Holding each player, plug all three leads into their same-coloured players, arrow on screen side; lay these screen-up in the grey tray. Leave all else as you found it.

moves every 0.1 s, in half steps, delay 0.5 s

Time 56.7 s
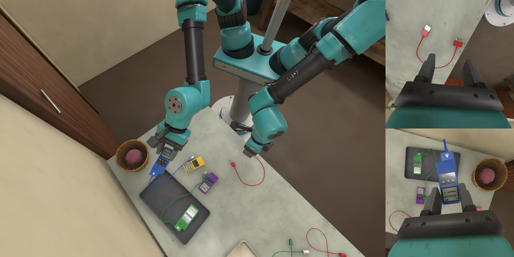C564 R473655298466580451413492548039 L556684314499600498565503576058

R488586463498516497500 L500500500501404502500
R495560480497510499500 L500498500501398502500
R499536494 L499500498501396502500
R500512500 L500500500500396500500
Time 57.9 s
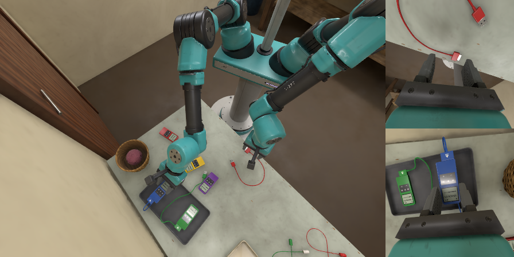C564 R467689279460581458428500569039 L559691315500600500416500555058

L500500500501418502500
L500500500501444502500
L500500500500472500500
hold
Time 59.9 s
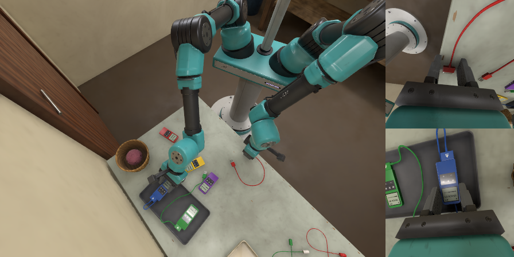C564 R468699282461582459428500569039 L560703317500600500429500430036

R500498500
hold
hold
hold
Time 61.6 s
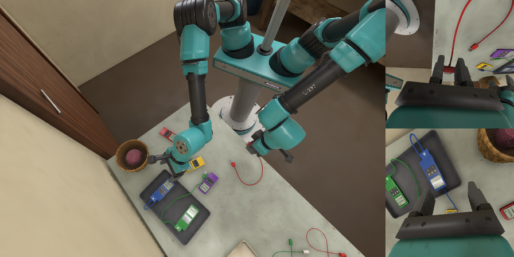C564 R470688295455586475457504590072 L555683316469594513428486432025

R505502548503536494500 L479448491516506535500
R505502548501536495500 L479448491517506537500
R505502548500536493500 L479450491517506537500
R506502550502536492500 L474452492516506535500
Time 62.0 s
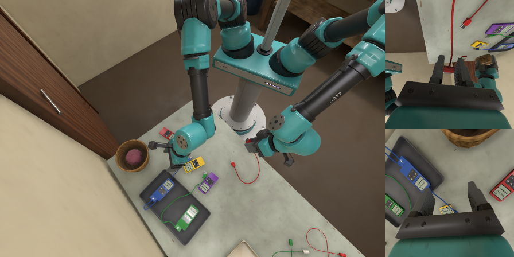C564 R471689306454588488484506599072 L550672314447581524431474433025

R506504547502536492500 L473454490516506535500
R506502547502538492500 L470456488516506535500
R505502548500538493500 L468460484516506535500
R506502550500536493500 L464468482516506535500
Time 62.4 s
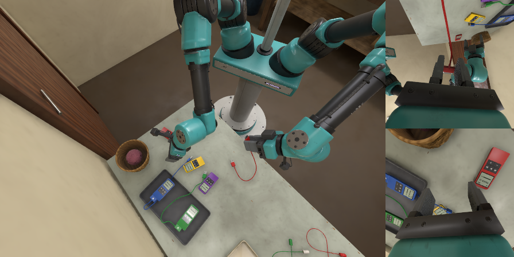C564 R472689317457590501512505599072 L545661313429561534437464431025

R506502547502534492500 L461474481517504537500
R504502530501524495500 L458476480516504535500
R502502515501514497500 L460480479515506533500
R501500506 L473488486511504524500
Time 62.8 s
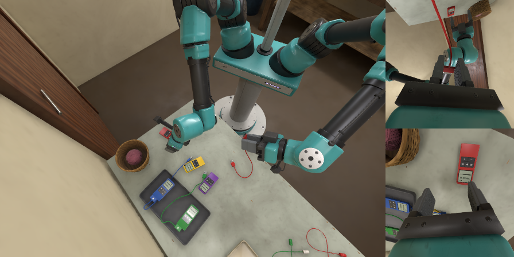C564 R474690327465593512539503592072 L539650310417537542444456430025

L487494494507502512500
L495498499
R500502500 L498500501501500502500
hold
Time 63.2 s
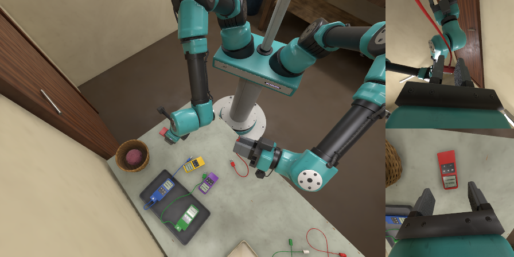C564 R475690335472594519557500582072 L530644305413510548454450426025

L500502500
hold
hold
hold
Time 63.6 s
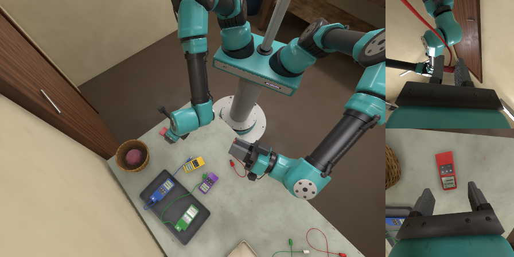C564 R475690336473594520559500581072 L527642304413500549457449425025

hold
hold
hold
hold
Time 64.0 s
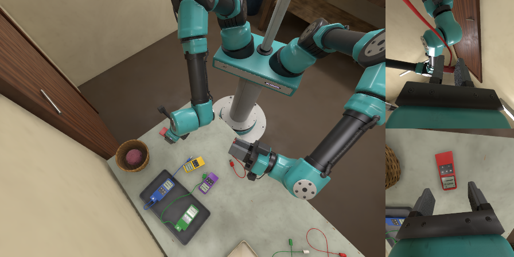C564 R475690336473594520558500581072 L527643304413500549458449425025

R489518504500500500478
R481534507501500502500
R483540507
R489534504
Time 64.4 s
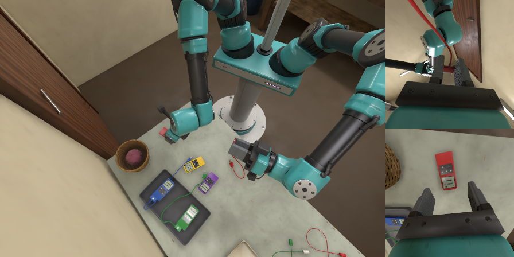C564 R475690336473594520558500581072 L527643304413500549458450425025

R491528505
R497524502
R498514501
R498506501
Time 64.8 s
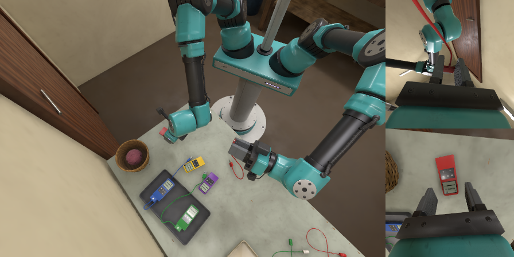C564 R472695336472594520558500581056 L527643304413500549458450425025

R500502500
hold
R500500500500500500479
hold
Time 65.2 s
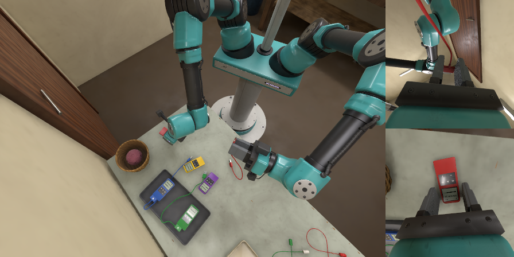C564 R471701337472594520558500581050 L527643304413500549458450425025

hold
hold
hold
hold
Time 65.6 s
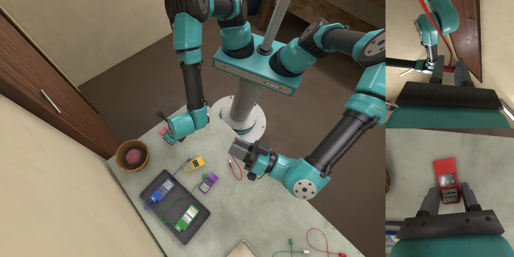C564 R471701337472594520558500581049 L527643304413500549458450425025

R500472500
R502444499499500498500
R507430496490496490500
R516430495480492482500
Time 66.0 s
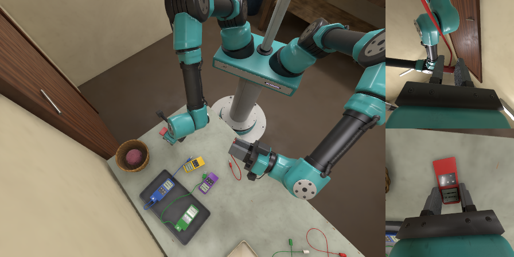C564 R471701337472594520558500581039 L527643304413500549458450425025

R523430496474490476500
R529434495474488476500
R534434494474488476500
R536436495474488476500
